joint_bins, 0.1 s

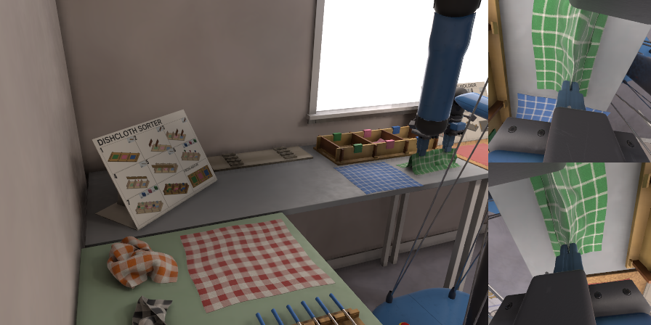R joints -4 -11 110 0 -99 -87, 365 -196 76, 0 0 -100, 100 1 0, 2. L joints -44 6 92 0 -98 -45, 362 -58 76, 0 0 -100, -100 -1 0, 2. Torso joints 787. Base. Camera -765 1124 629, 87 -32 -38, -34 -94 0

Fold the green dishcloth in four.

129 132 128 128 123 127 0 130 131 128 128 124 126 0 128 128 128 128
